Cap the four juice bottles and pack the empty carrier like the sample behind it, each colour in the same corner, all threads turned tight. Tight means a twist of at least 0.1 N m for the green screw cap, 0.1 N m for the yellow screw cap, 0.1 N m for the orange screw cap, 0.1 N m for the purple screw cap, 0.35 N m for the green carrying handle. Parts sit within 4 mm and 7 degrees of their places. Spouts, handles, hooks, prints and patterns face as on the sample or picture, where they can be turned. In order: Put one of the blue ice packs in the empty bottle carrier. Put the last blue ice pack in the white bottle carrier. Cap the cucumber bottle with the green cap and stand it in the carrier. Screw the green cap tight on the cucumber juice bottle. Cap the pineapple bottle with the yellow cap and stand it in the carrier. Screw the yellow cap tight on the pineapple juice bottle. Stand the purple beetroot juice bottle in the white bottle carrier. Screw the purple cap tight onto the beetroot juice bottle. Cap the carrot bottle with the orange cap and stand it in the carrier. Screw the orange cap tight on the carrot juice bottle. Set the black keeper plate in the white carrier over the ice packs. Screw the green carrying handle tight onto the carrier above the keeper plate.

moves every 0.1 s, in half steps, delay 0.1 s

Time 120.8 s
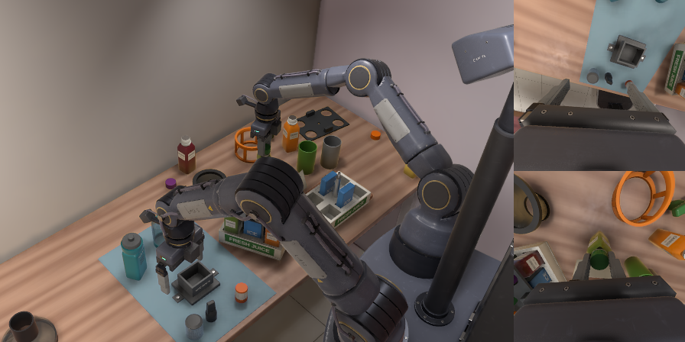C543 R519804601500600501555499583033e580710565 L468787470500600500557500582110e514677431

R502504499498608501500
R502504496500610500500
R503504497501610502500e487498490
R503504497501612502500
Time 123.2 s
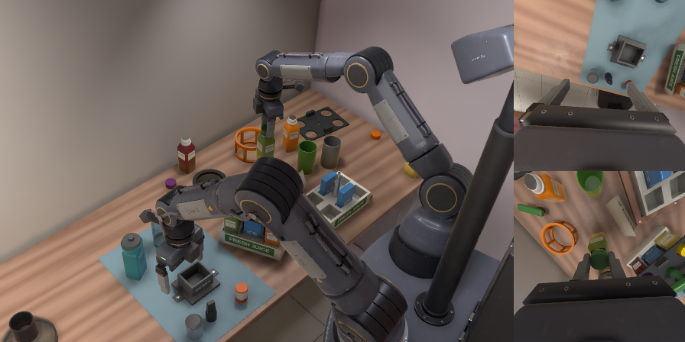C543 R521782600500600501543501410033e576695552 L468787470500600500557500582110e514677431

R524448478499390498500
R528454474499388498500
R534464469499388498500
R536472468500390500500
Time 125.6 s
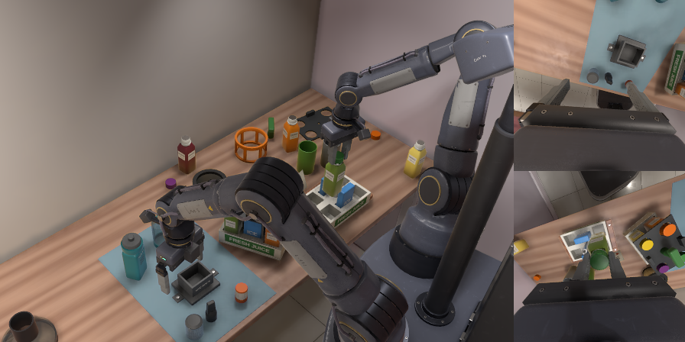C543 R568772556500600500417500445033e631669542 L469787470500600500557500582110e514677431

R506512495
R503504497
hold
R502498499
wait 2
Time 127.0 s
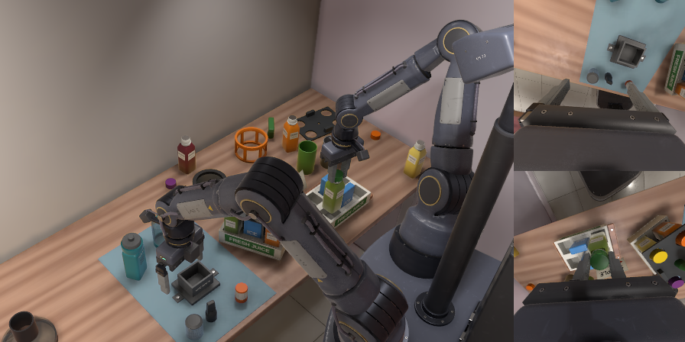C543 R569788555500600500415500448033e625674550 L468787470500600500557500582110e514677431

R502522499e489518522
R502524499
R502526499
R502528499
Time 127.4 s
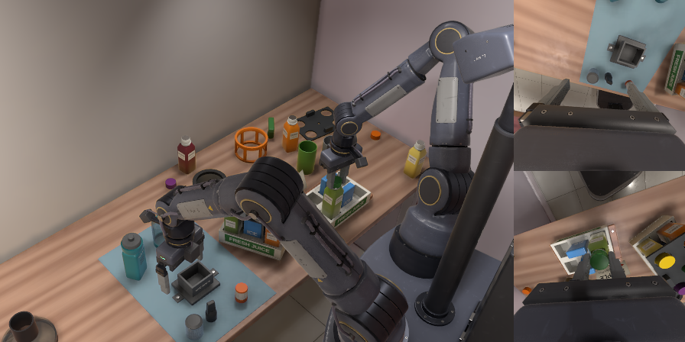C543 R569794555500600500415500448033e623678555 L468787470500600500557500582110e514677431

R502528499
R502524499
R502520499
R502514499
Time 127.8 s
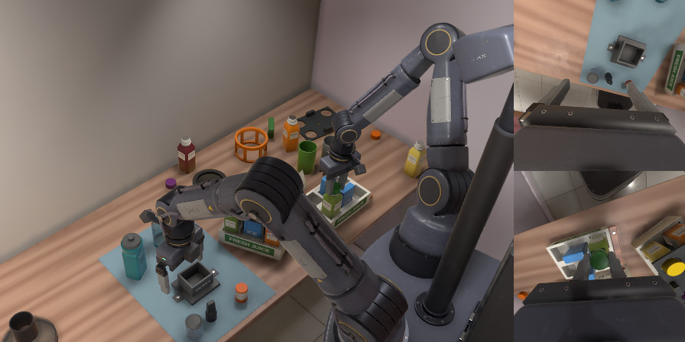C543 R569801555500600500415500448033e619681558 L468787470500600500557500582110e514677431

R502510499
R502506499500504500500
R502506499500522500500
R502506499500546500500
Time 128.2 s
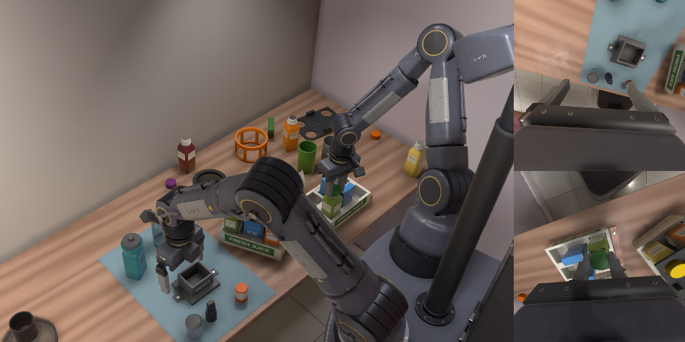C543 R569802556500600500413500450033e618682559 L469787470500600500557500582110e514677431

R502506499500572500500
R502506499500594500500
R503506497500604500500
R504506499500608500500
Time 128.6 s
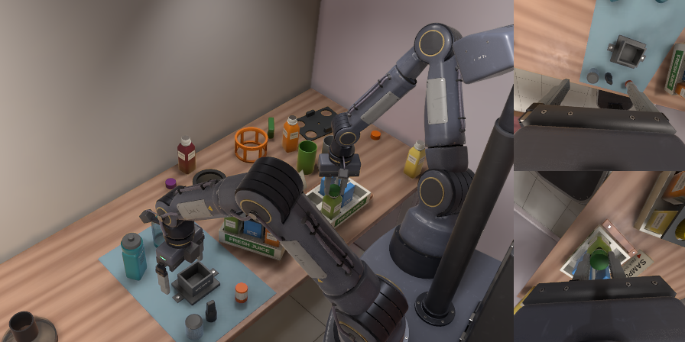C543 R569802555500600500400500506033e616680557 L468787470500600500557500582110e514677431

R504506499500606500500
R504506499500606500500
R506506498499606498500
R506506498499606498500
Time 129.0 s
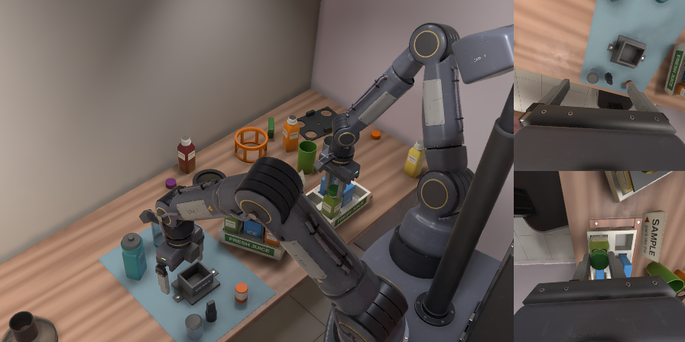C543 R568802556499600501434499575033e612678553 L468787470500600500557500582110e514677431

R506506498499606498500
R506506498499606498500
R505504496499606498500
R506504495499608498500
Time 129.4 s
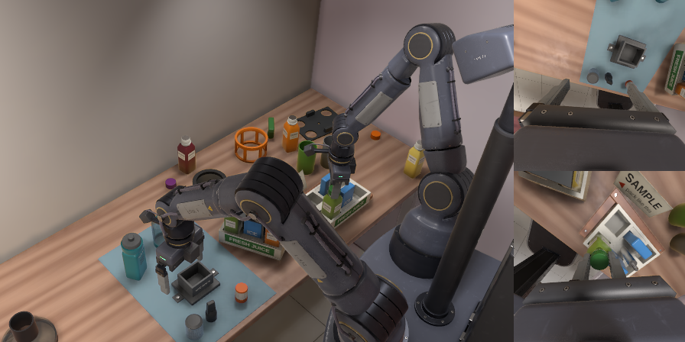C543 R568802556499600501507499600033e607675549 L468787470500600500557500582110e514677431

R506504495497608500500
R506504495497602500500e480500488
R505504496497592500500
R503504495497578500500
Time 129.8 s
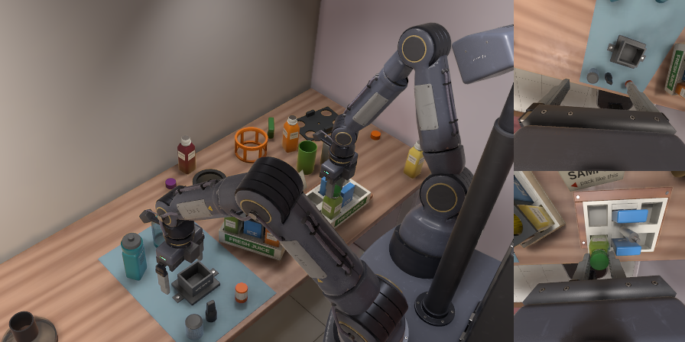C543 R569802556499600501575500566033e603673545 L468787470500600500557500582110e514677431

R503504495499560498500
R503504495499546498500
R503504495497538500500
R503504495497532500500
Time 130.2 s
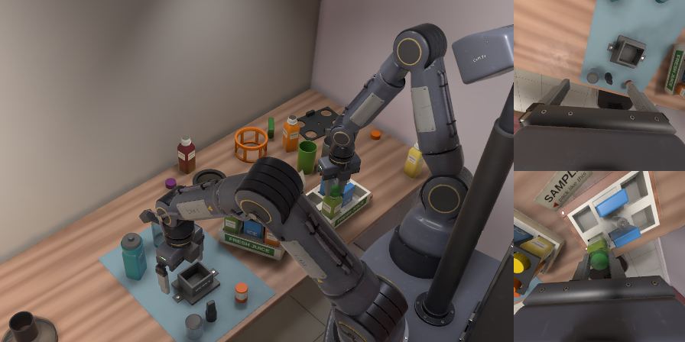C543 R569802556500600501595500531033e600673541 L468787470500600500557500582110e514677431

R505504496499524498500
R502498499500494500505
hold
hold
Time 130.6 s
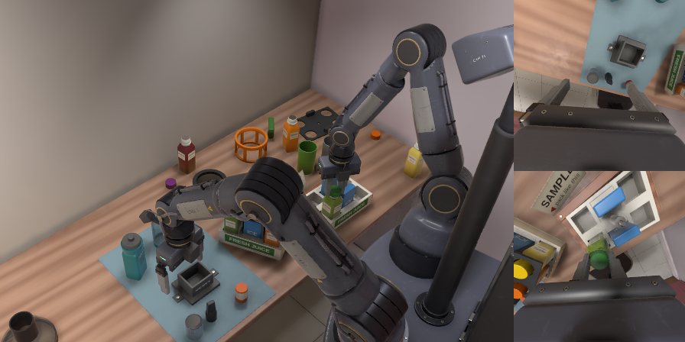C543 R569802556500600501597500526033e599673541 L468787470500600500557500582110e514677431

hold
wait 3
R502498499500500500525
hold
hold
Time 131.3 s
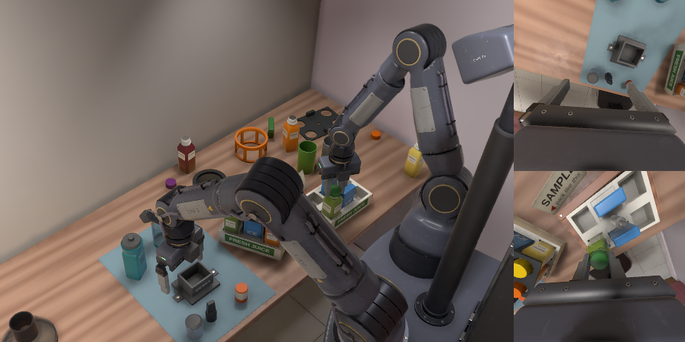C543 R569802556500600501597500526033e599673541 L468787470500600500557500582110e514677431

hold
R502496499
R502494499
R500488500
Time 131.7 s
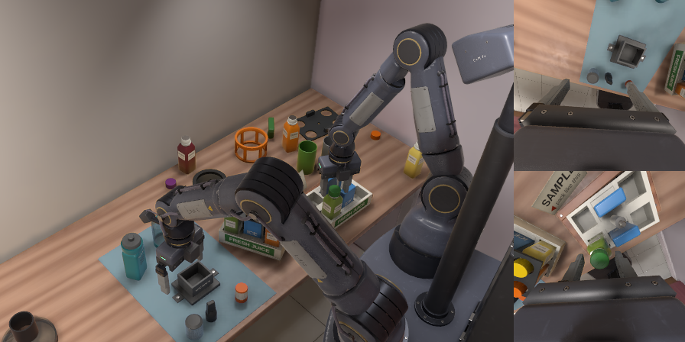C543 R569802556500600501597500526058e599672541 L468787470500600500557500582110e514677431

R495480504
R480464514498496501500
R462452526498490501500
R440452544500480500500
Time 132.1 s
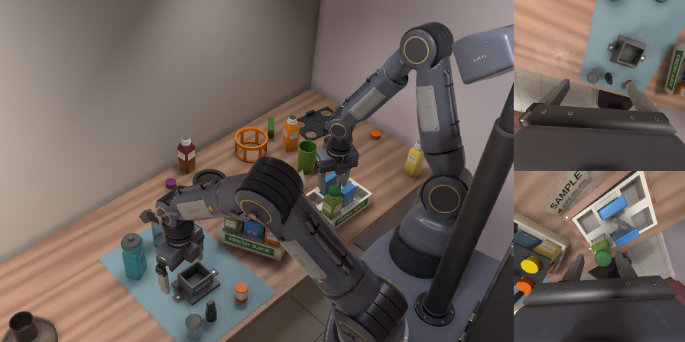C543 R565796558500600500596500528058e603671540 L468787470500600500557500582110e514677431

R427460552502470499500
R427468552500468500500
R439476545500474500500
R457482533500486500500
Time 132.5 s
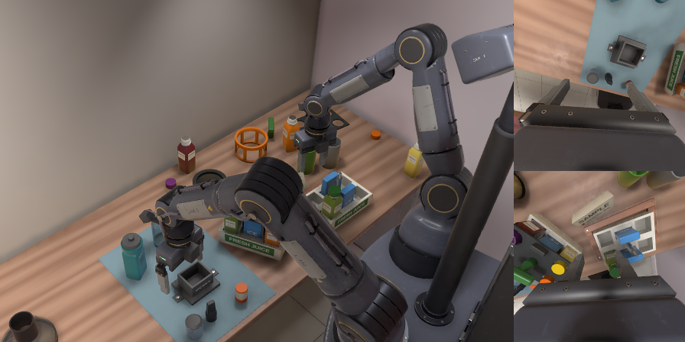C543 R550788569500600500588500547058e601673543 L468787470500600500557500582110e514677431

R474488519
R489494509501500502500
hold
hold
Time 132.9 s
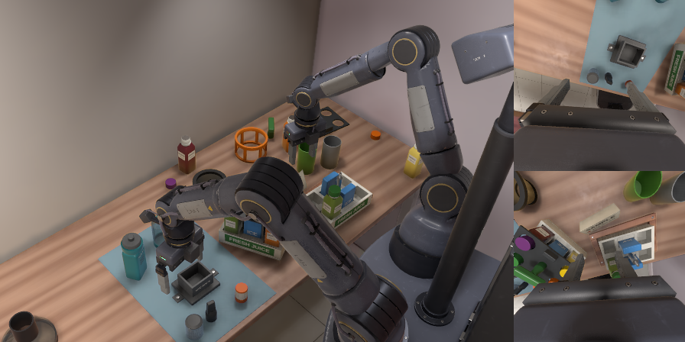C543 R545786573500600500586500551058e597676545 L468787470500600500557500582110e514677431

hold
B501500501
B508502510
B521506526
B535511544
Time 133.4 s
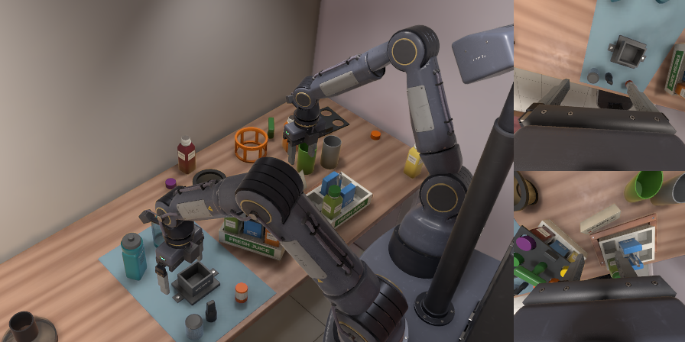C543 R543786573500600500586500551058e595675545 L468787469500600500556500583110e513677431

B545515556
B549516560
B548515560
B540512551
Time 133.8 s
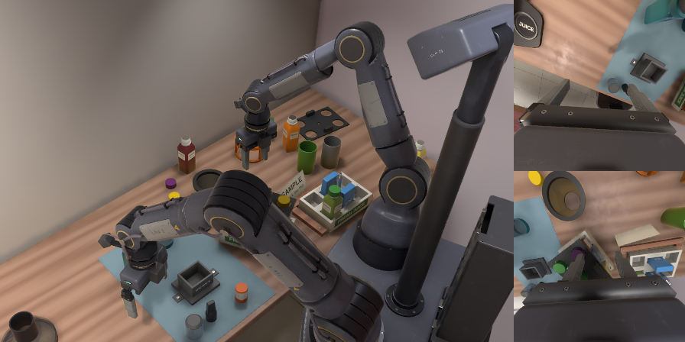C543 R505786566500600500577500564058e562676547 L447787452500600500542500591110e499677421

B530509538
B515505520
hold
hold
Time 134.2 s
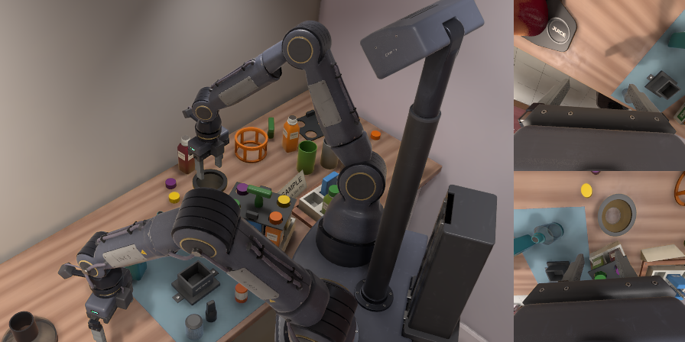C543 R479786557500600500568500573058e538675545 L435787437500600500531500595110e490677412

hold
hold
hold
hold
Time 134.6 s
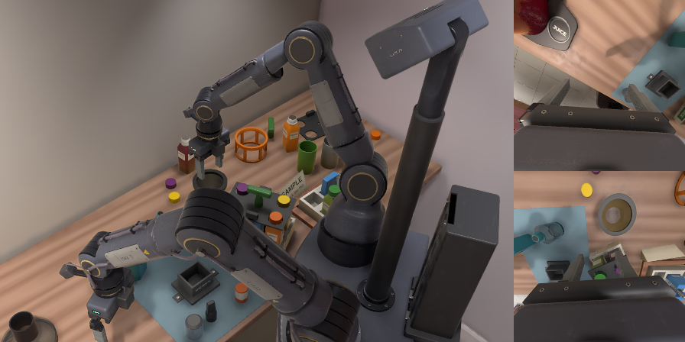C543 R480786557500600500569500573058e538675545 L435787437500600500531500595110e490677413

hold
R489504509500498500500
R471510518500496500500
R448520532500492500500
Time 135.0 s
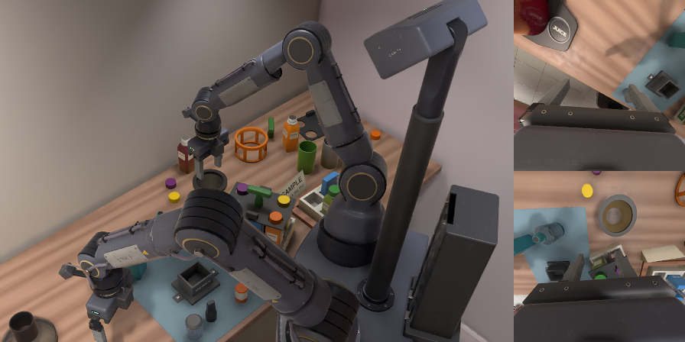C543 R479786558500600500568500573058e537676546 L435787437500600500531500595110e490677413

R430528544500486500500
R421544552500482500500
R416560556501480502500
R426582548501480502500
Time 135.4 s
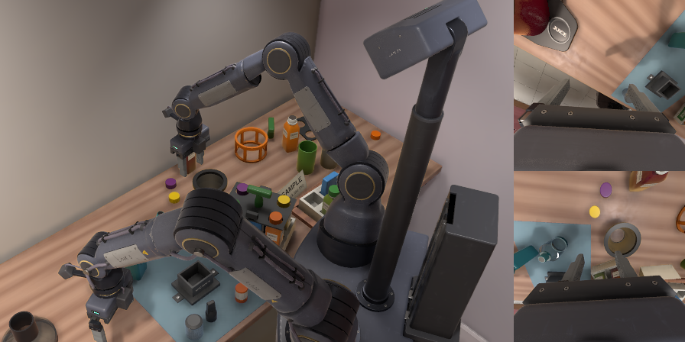C543 R464793567501600500561500579058e525688550 L435787437500600500531500595110e490677413

R441598538501480502500
R463598525501482502500
R482582512500488503500
R495556504500494503500
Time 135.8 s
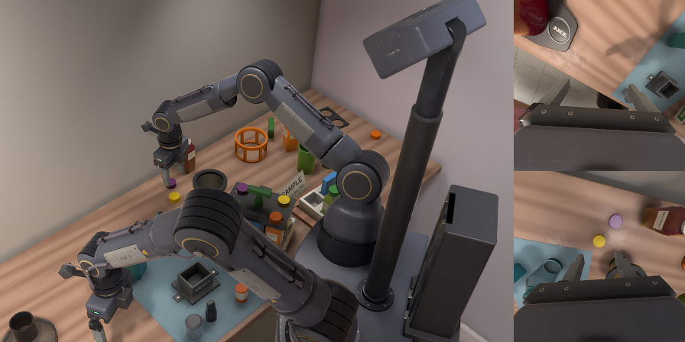C543 R451813576501600500549500587058e512709555 L435787437500600500531500595110e490677413

R500532500501498502500
R502514499
R500504500
hold
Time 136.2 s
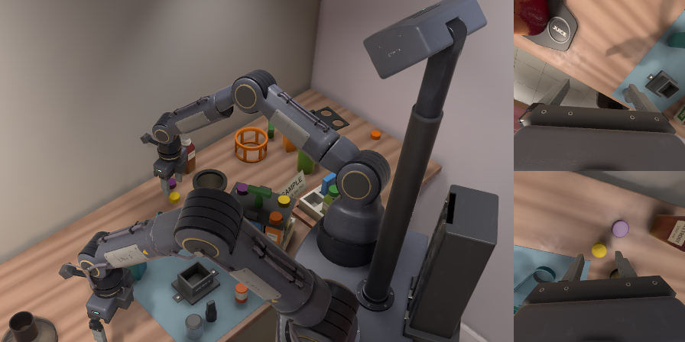C543 R450822577500600500546500589058e510716556 L435787437500600500531500595110e490677413

R502500499
hold
hold
R504512499
R506526498
